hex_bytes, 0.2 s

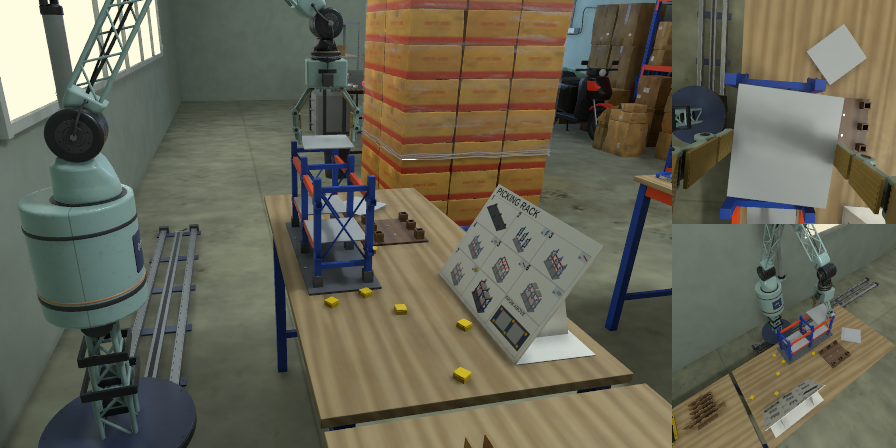R -27 329 1546, 1 100 2, 99 -1 14, 151. Base. Camera 658, 0 37 93, 100 -1 0

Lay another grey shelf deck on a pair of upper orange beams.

795771912805805765347800800800
